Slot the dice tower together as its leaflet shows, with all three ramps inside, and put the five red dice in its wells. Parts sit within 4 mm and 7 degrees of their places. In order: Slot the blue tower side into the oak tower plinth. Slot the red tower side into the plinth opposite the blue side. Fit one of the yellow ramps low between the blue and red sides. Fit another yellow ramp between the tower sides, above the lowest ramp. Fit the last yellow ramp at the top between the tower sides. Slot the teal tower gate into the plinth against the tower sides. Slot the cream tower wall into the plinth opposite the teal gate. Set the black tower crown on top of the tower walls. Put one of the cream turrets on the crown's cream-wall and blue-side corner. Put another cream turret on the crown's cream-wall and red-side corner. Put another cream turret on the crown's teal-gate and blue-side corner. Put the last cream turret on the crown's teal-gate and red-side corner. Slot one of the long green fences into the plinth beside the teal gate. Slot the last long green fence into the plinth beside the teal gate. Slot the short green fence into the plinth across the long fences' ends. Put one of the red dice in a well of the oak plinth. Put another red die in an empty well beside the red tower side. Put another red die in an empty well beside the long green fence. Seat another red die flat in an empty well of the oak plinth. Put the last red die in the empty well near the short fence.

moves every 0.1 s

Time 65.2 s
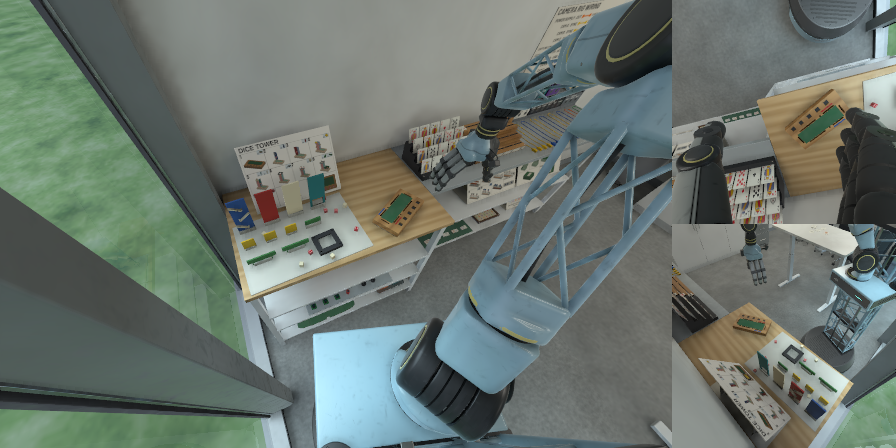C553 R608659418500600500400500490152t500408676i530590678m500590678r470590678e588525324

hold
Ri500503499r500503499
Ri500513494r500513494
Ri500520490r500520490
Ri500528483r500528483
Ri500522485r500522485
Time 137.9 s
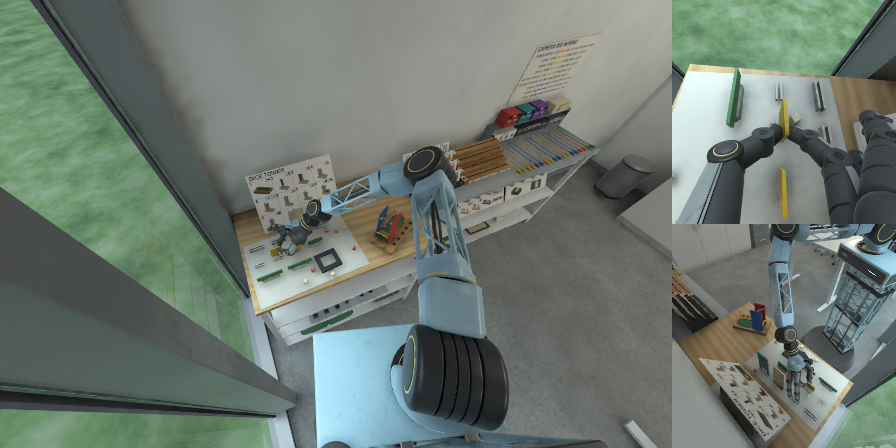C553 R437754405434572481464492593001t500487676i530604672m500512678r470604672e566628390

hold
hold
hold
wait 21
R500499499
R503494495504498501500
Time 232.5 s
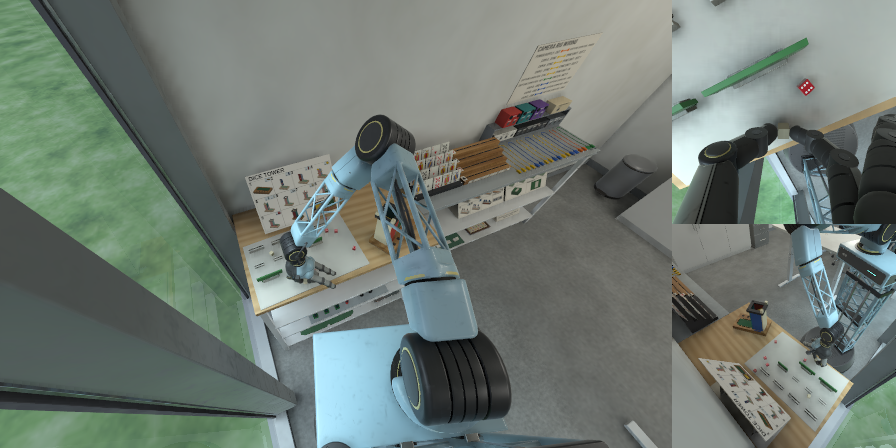C553 R466764372505600501600495495014t500480676i530621660m500517678r470625657e530602388

Rt500518493i500499501m500474487r500496504
Rt500527486i500497503m500460475r500493506
Ri500494504r500490508
Rt500528486i500493505m500460476r500492506
Ri500492505r500495504
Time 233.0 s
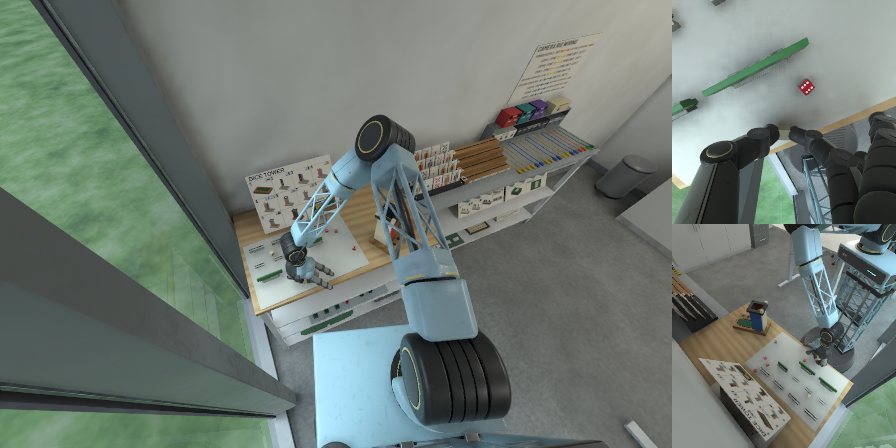C553 R466764372505600501600495495009t500483674i530613667m500515676r470610669e530602388

Ri500492505m500459476r500498501
Ri500492505r500499500
R500499500i500492505
R500496500i500492504m500459475r500495503
R500491500r500493504
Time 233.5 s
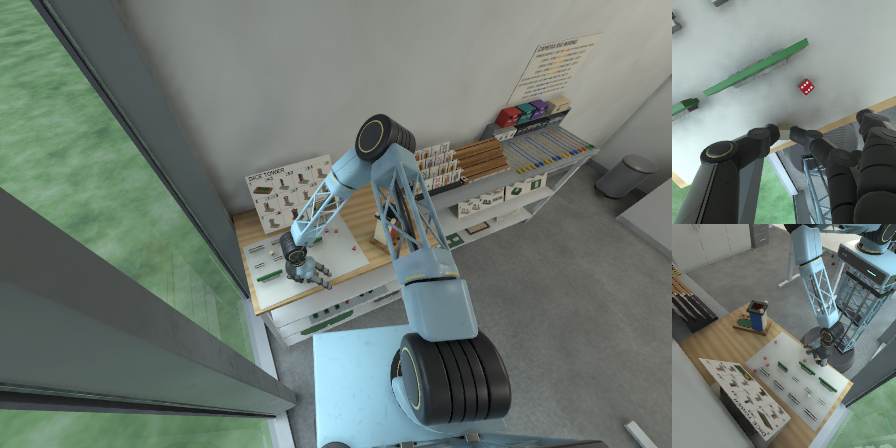C553 R466763372505600501600495495009t500483674i530600674m500515676r470606671e530602388

R500487500
R500485500i500495502r500496502
R500487499r500496502
R500491500
R500495500
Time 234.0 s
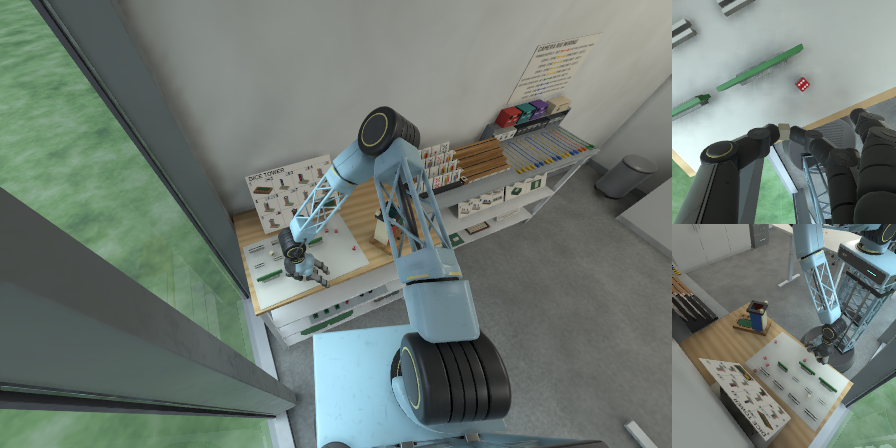C553 R466757372505600501600495495009t500483674i530595676m500515676r470599675e531597387

Rr500497501
hold
hold
R506496505r500498501
R514491511
R524484519e529487499
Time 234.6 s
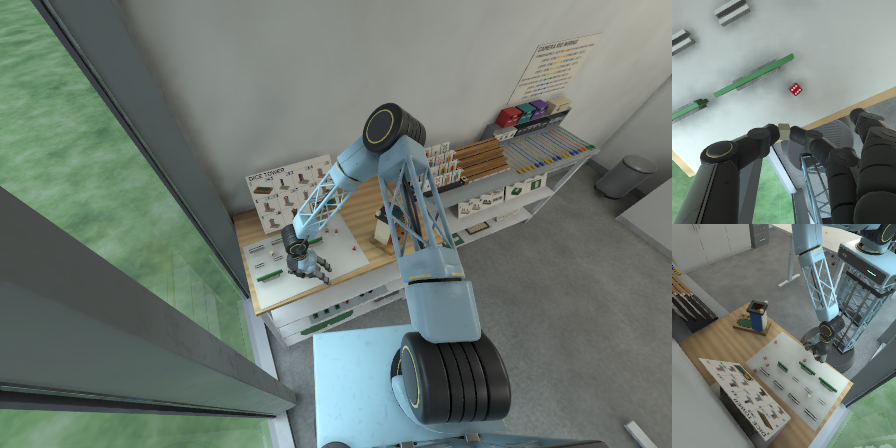C553 R469755374505600501600495495009t500483674i530595676m500515676r470595676e534595386

R531479524e536482497
R537473531500501500500
R542470536500502500500
R544467538499506500500
R544465538499510500500
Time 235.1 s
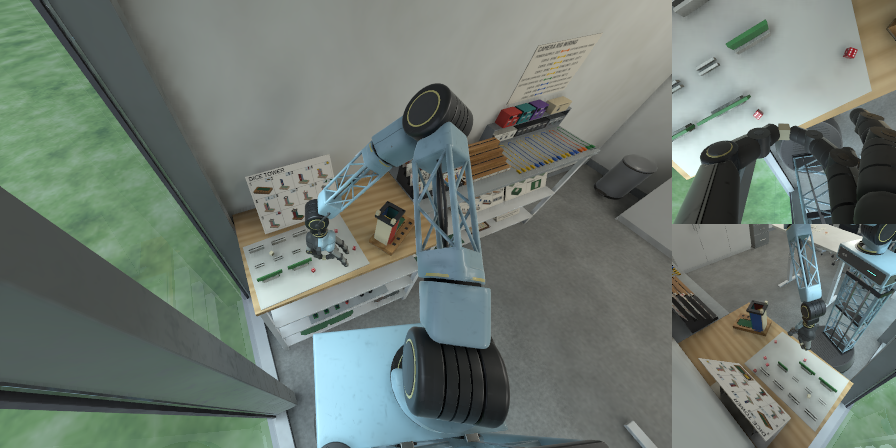C553 R488740391505600500599495489009t500483674i530595676m500515676r470595677e555583383

R543464538500512500500
R542463537500512500500
R542463537500512500500
R543463537500512500500
R544465538500512500500
